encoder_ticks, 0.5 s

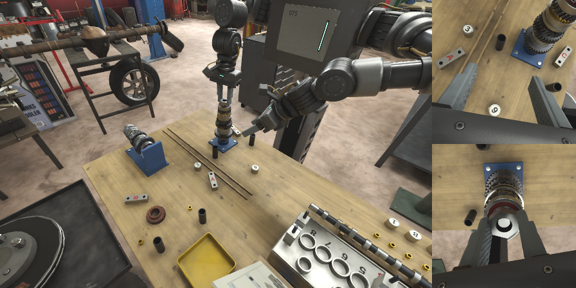R joints 109 12 -109 110 -70 13 -5, 466 -86 229, 0 0 -100, 21 -98 0, 31. L joints 96 40 -109 116 -33 -1 -91, 511 90 214, 17 -63 -75, -97 -26 0, 64. Torso joints 843. Base. Camera 958 410 618, -50 -55 -67, -74 67 0
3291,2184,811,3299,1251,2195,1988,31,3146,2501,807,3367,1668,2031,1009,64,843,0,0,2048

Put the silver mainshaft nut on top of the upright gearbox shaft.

3291,2187,811,3303,1252,2191,2758,20,3147,2501,808,3367,1667,2032,1010,64,842,0,0,2048
